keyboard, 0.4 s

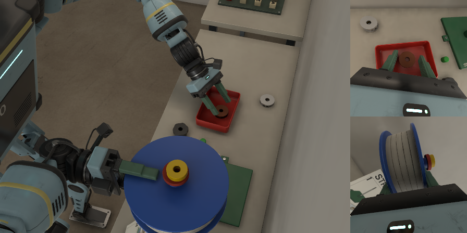R -77 674 331, 96 0 -27, 0 -100 -1, 62. L 96 976 746, 53 71 -47, -66 -1 -75, 55. Base. Camera 1020, -4 81 59, 100 5 0

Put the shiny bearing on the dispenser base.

R> x40 L> d14 r33 w1 q8 z14
